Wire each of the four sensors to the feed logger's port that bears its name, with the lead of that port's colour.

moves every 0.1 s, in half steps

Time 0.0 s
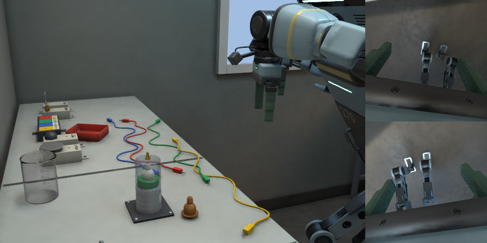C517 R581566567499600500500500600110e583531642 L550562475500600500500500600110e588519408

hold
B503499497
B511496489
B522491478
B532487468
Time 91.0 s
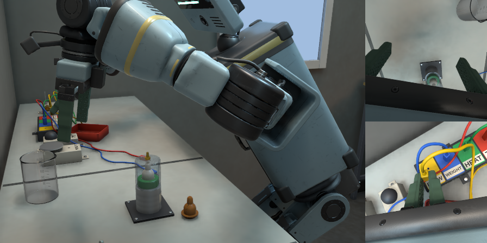C517 R390578540434575493492502600010e467537610 L449552411483598499498500600110e523534390

R478522499503494518500
R488514497501498510500
R496506500
hold
hold
R494504500
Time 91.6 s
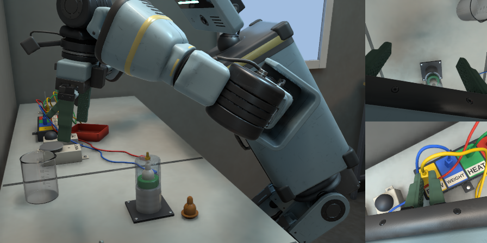C517 R388581540430571493490500599010e467539610 L449552411483599499498500600110e524533390

R488510499
R484518499500500502500
R482520499
R486520499
R494518500
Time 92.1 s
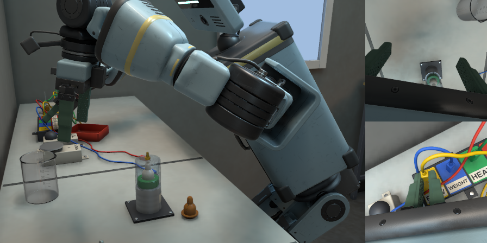C517 R384585540429570493490500599010e466542608 L449552411483599499498500600110e524533390

R498518500
R500516502
R500516500
R500514500
hold
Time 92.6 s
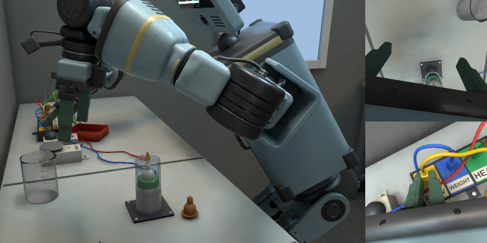C517 R384588540428570493490500599010e466544608 L449552411483598499498500600110e524533390

hold
R498516500500500496500
R498522500500500494500
R498526500500500494500
R498532500500500494500
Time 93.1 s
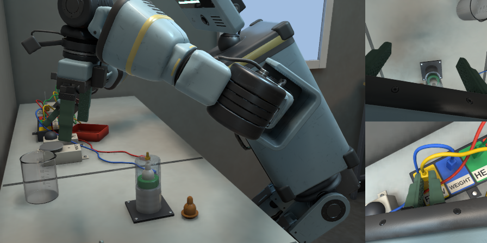C517 R384589540429570493490500600010e466544608 L449552411483598499498500600110e524533390

R498534500
R498532500500500494500
R498534500
R498532500
R498524500500500494500
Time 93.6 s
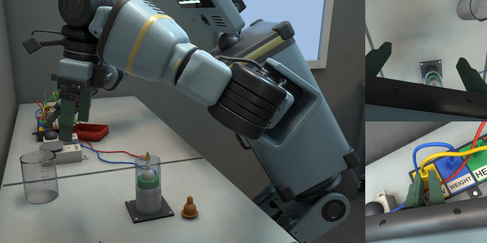C517 R384589540429570493490500600010e466545608 L449552411483598499498500600110e524533390

R500514502500500496500
R500506500500500500500
R500498500
R500496500500500500500
hold
hold
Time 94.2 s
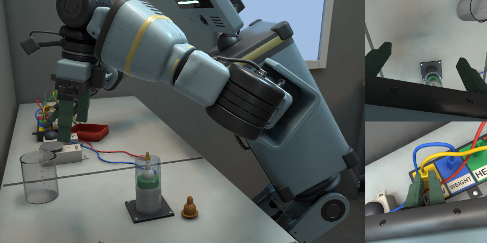C517 R384589540429570493490500600010e466544608 L449552411483599499498500600110e524533390

R500496500500500502518
hold
hold
hold
R504498502
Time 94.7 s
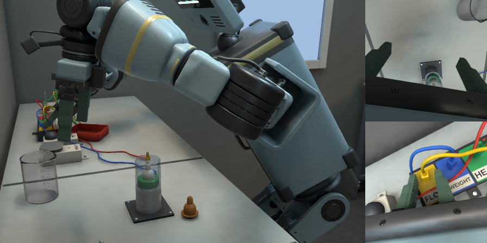C517 R384589540428569493490500600028e466544608 L449552411483598499498500600110e524533390

R512490503
R524478501500500496500
R538466500499502490500
R550456497497504484500
R557452491495508478500
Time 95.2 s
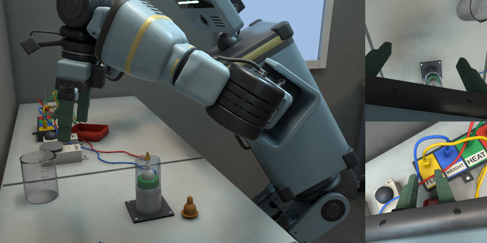C517 R394580540434575493492502600028e467539611 L449552411483599499498500600110e524533390

R559454483494510472500
R558458473494510468500
R556458469494510466500
R556458467492510465500
R556464467492510465500
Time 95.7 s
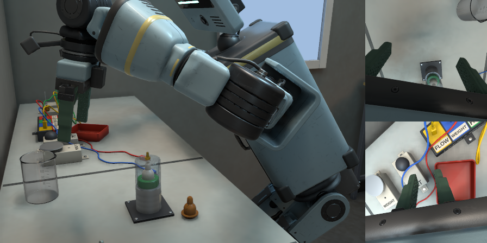C517 R409569532459591492504510599028e467532605 L449552411483599499498500600110e524533390

R558472467494510466500
R562482463494512466500
R564494460494512466500
R566504460494510466500
R568506460492510465500
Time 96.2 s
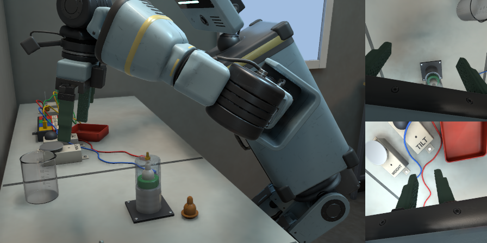C517 R427567522489599489517513598028e467530596 L449552411483599499498500600110e524533390

R568506460492510467500
R568508458492512465500
R570508458494512466500
R568506458494510466500
R566508460492510465500e497516482
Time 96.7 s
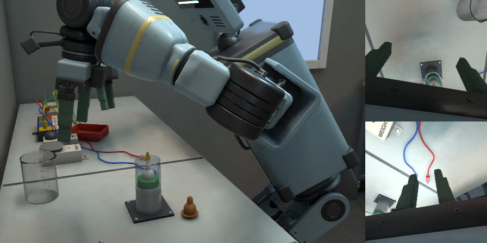C517 R446568510519596481532512594028e466535589 L449552411483599499498500600110e524533390

R558514463492510465500e497526488
R550524471492510467500
R542536474492510465500
R533542480492512465500
R529548484494512466500
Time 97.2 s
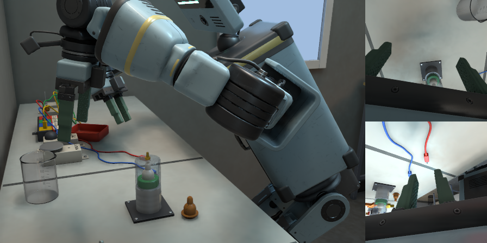C517 R457577503545584471544507589028e464546587 L449552411483599499498500600110e524533390

R525546485494510468500
R523542485494508472500
R519534489493508478500
R512524493497506484500
R506514496499502490500
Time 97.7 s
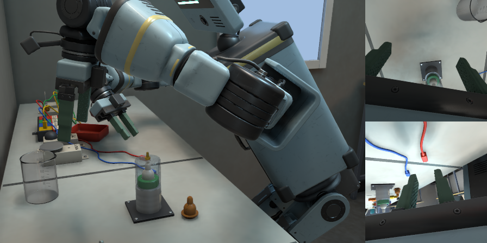C517 R462586500560571464551500586028e464559588 L449552411483599499498500600110e524533390

hold
hold
hold
R504506496500500500494
R512514493
R523526487
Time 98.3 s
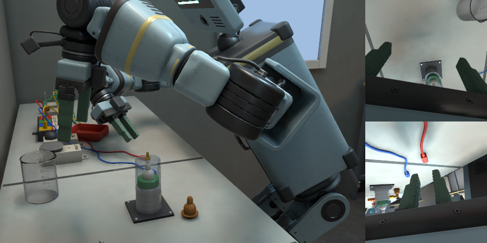C517 R464588499561570464551500586022e465560587 L449552411483599499498500600110e524533390

R529534484500502500500
R529538482
R527538483
R519532487
R510526493
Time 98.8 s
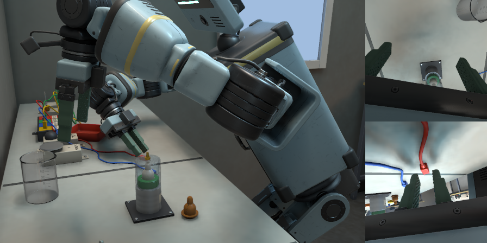C517 R470598495561570464551500586022e466566587 L449552411483599499498500600110e524533390

R504518498
R502512500
R500506500
hold
hold
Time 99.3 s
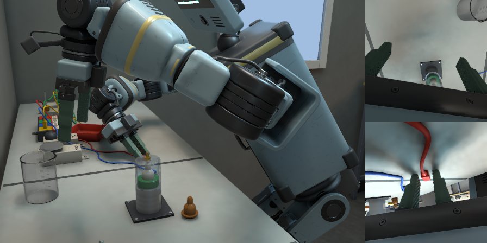C517 R471600494561570463551500586022e466568586 L449552411483598499498500600110e524533390

R500502500500500502478
hold
hold
hold
R500496500
R500486500502498504500
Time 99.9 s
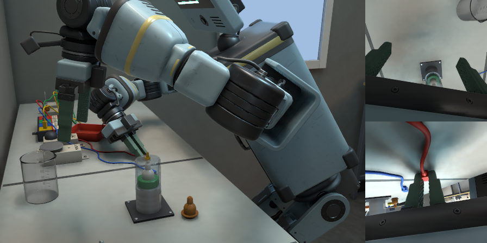C517 R471600494560571464551501586010e466568587 L449552411483599499498500600110e524533390

R496470502501494510500e494466498
R492454506501492518500
R483444509503490526500
R475442513502486532500
R469442514502484534500
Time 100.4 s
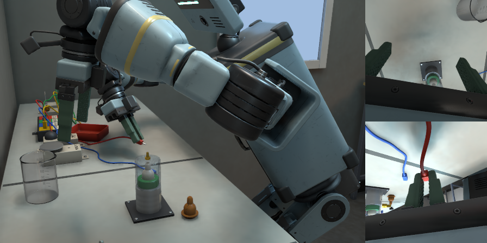C517 R467587497546584470542509590010e464555586 L449552411483598499498500600110e523534390

R465444516504484536500
R461448518504484536500
R457454522504484536500
R452462527502486536500
R446472533502486536500
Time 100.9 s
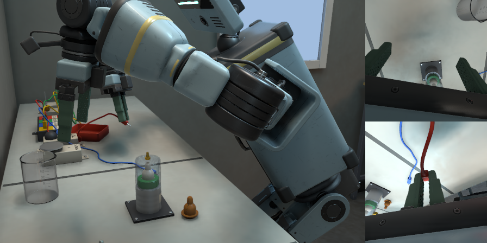C517 R455574503519596478523518596010e465540587 L449552411483599499498500600110e523534390

R442482537504484534500
R440488539504484534500
R438490541504484536500
R438490541502486536500e506476540
R438488541502486536500
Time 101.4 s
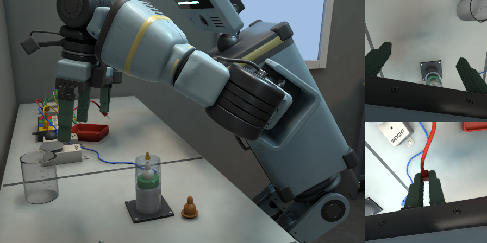C517 R439570514489598482503519598010e466533595 L449552411483598499498500600110e523534390

R438488541504484536500
R440492535504484534500
R442498531502484534500
R447506523502486536500
R453518513502486536500
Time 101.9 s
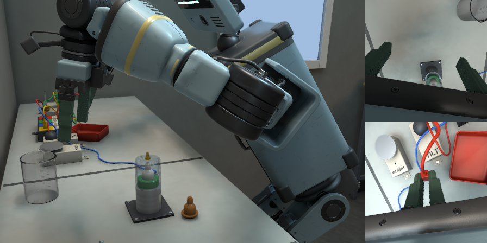C517 R423570522460590481483513598010e467532605 L449552411483599499498500600110e524534390

R460530504504484536500
R462536498504484536500
R466536494502486534500
R470534496500488530500
R476528497501490524500
